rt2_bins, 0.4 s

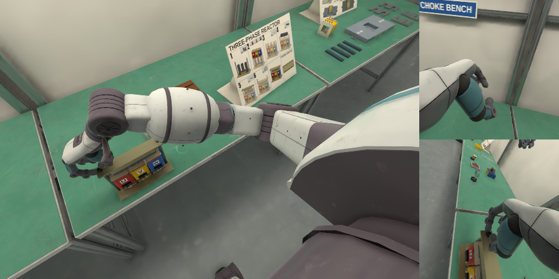R 540 79 935, 0 0 -100, 50 86 0, 0, tips 14 47 134, 35 66 136, 9 56 87. L 758 480 1145, 52 -52 -67, -84 -43 -32, 18, tips 24 -31 134, 25 -86 135, 8 -54 93. Base. Camera 128 -41 1500, 45 -32 -83, -58 -82 0

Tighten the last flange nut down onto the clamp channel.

0 128 128 128 128 128 128 255 132 127 127 125 130 128 128 128 128 128 128 128 128 128 128 215 128 128 128 128 128 128 128 128 128 128 128 128
